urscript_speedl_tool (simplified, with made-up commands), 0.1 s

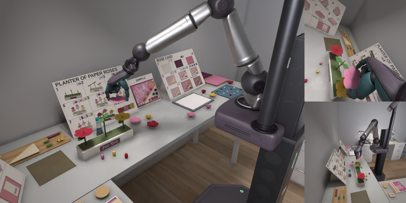R -165 418 892, -1 100 0, -100 -1 4, 44, tips 15 6 124, 15 86 125, 7 43 72, -10 40 64, -22 39 58. Base. Camera 645, -1 44 90, 100 2 0

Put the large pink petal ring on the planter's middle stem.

speedl(in_tool([0.088, 0.145, 0.020, 0.00, 0.04, -0.54]), a=5)
rq_move(147)
set_thumb([0.000, 0.000, 0.000])
set_index([0.000, 0.000, 0.000])
set_middle([0.000, 0.000, 0.000])
set_ring([0.000, 0.000, 0.000])
set_little([0.000, 0.000, 0.000])
set_base([0.000, 0.000, 0.00])
